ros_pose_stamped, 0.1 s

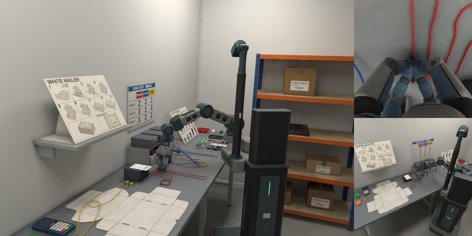R 80 610 21, 4 8 -100, -27 96 6, 0, tips 0 -8 158, 9 0 158, 0 9 158, -9 0 158. Base. Camera -1760 816 731, 97 -15 -20, -15 -99 3
pose: {position: {x: 0.0796, y: 0.6096, z: 0.0215}, orientation: {x: -0.137, y: 0.990, z: 0.035, w: 0.024}}
gripper: {position: 0.0000}
thumb: {thumb_x: 0.0000, thumb_y: -0.0083, thumb_z: 0.1581}
index: {index_x: 0.0088, index_y: 0.0000, index_z: 0.1581}
middle: {middle_x: 0.0000, middle_y: 0.0087, middle_z: 0.1580}
ring: {ring_x: -0.0086, ring_y: 0.0000, ring_z: 0.1584}
base: {forward: 0.0000, left: 0.0000, turn_left: 0.000}

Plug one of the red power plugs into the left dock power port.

pose: {position: {x: 0.0795, y: 0.6097, z: 0.0219}, orientation: {x: -0.137, y: 0.990, z: 0.035, w: 0.024}}
thumb: {thumb_x: 0.0000, thumb_y: 0.0300, thumb_z: 0.1255}
index: {index_x: -0.0423, index_y: 0.0000, index_z: 0.1045}
middle: {middle_x: 0.0000, middle_y: -0.0412, middle_z: 0.1047}
ring: {ring_x: 0.0431, ring_y: 0.0000, ring_z: 0.1040}
